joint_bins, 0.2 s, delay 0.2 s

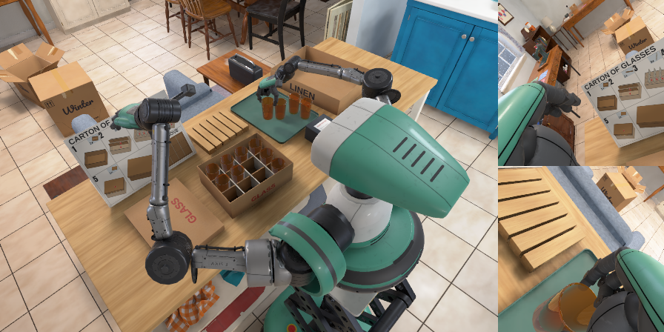R joints 111 46 -112 64 110 -48 -9, 673 -300 143, 0 0 -100, 92 38 -1, 32, tips 15 13 124, 15 78 125, 7 44 69, -9 40 61, -21 40 56. L joints 99 51 -37 98 55 -107 35, 526 307 455, 27 4 -96, -95 -17 -27, 96, tips 15 12 123, 21 -106 124, 4 -106 125, -13 -107 122, -28 -104 102. Torso joints 257. Base. Camera -150 498 1029, 51 -41 -75, -67 -74 -5

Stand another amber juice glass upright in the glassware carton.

144 134 121 162 115 130 159 48 128 128 128 128 128 128 128 128 126 127 129 127 128 129 126 128 128 128 128 128 128 128 255 128 128 128 128 128 128 128 128 128 128 128 128 128 128 128 128 128 128 128
